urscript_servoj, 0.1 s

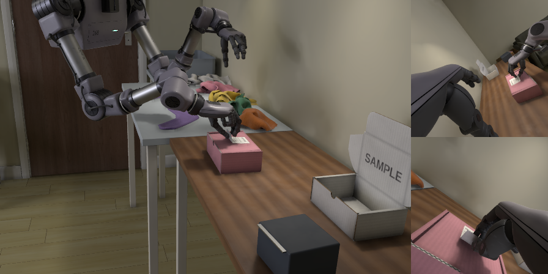R joints 22 -1 95 33 -64 -34, 641 -155 94, 35 24 -90, 75 51 43, 6, tips 15 35 124, 21 56 125, 5 57 125, -12 43 57, -28 40 52. L joints 28 -1 127 35 -100 -17, 538 142 274, 30 -27 -91, -68 61 -41, 96, tips 15 12 123, 26 -105 124, 5 -107 125, -11 -40 66, -27 -37 59. Torso joints 408. Base. Camera 1053 -1344 508, -36 87 -32, 92 39 3
servoj([0.3896, -0.0194, 1.6516, 0.5749, -1.1149, -0.5958]) # right
rq_move(240) # right
set_thumb([0.015, 0.035, 0.124]) # right
set_index([0.021, 0.056, 0.125]) # right
set_middle([0.005, 0.057, 0.125]) # right
set_ring([-0.012, 0.043, 0.057]) # right
set_little([-0.028, 0.040, 0.052]) # right
servoj([0.4816, -0.0201, 2.2199, 0.6190, -1.7418, -0.3053]) # left
rq_move(0) # left
set_thumb([0.015, 0.012, 0.123]) # left
set_index([0.026, -0.105, 0.124]) # left
set_middle([0.005, -0.107, 0.125]) # left
set_ring([-0.011, -0.040, 0.066]) # left
set_little([-0.027, -0.037, 0.059]) # left
set_torso([0.408])
set_base([0.000, 0.000, 0.0000])

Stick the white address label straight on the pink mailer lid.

servoj([0.4878, -0.0750, 1.5667, 0.4125, -1.2720, -0.5499]) # right
rq_move(170) # right
set_thumb([0.015, 0.017, 0.124]) # right
set_index([0.022, 0.069, 0.126]) # right
set_middle([0.005, 0.069, 0.125]) # right
set_ring([-0.012, 0.040, 0.064]) # right
set_little([-0.027, 0.038, 0.058]) # right
servoj([0.4820, -0.0193, 2.2195, 0.6205, -1.7416, -0.3045]) # left
set_middle([0.005, -0.107, 0.126]) # left
set_ring([-0.012, -0.040, 0.065]) # left
set_little([-0.027, -0.038, 0.059]) # left
